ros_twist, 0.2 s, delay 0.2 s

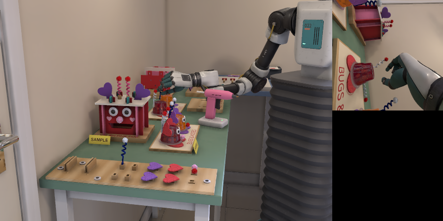R 487 -430 104, 54 -68 -49, 81 26 53, 12, tips 15 28 124, 15 65 125, 6 44 74, -10 40 66, -22 39 60. Base. Camera 1346 811 434, -56 -78 -27, -81 58 0

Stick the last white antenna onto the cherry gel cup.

twist: {linear: {x: 0.028, y: -0.065, z: 0.045}, angular: {x: 0.67, y: 0.17, z: -0.62}}
gripper: {position: 0.011}
thumb: {thumb_x: 0.000, thumb_y: 0.000, thumb_z: 0.000}
index: {index_x: 0.000, index_y: 0.000, index_z: 0.000}
middle: {middle_x: 0.000, middle_y: 0.000, middle_z: 0.000}
ring: {ring_x: 0.000, ring_y: 0.000, ring_z: 0.000}
little: {little_x: 0.000, little_y: 0.000, little_z: 0.000}
cmd_vel: {linear: {x: 0.000, y: 0.000}, angular: {z: 0.00}}
